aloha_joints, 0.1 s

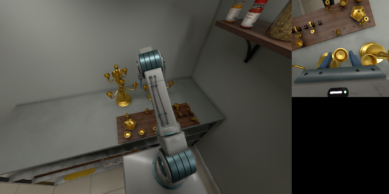R joints -6 49 -16 72 14 81 0, 613 -18 198, -34 7 -94, 20 98 0, 56. Torso joints 604. Base. Camera 0 131 784, 65 -16 -75, -24 -97 0
[-0.101, 0.851, -0.276, 1.264, 0.242, 1.408, 0.003, 0.50, 0.604, 0.000, 0.000, 0.000]

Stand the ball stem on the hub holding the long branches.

[-0.098, 0.850, -0.276, 1.235, 0.239, 1.438, 0.006, 0.50, 0.604, 0.000, 0.000, 0.000]
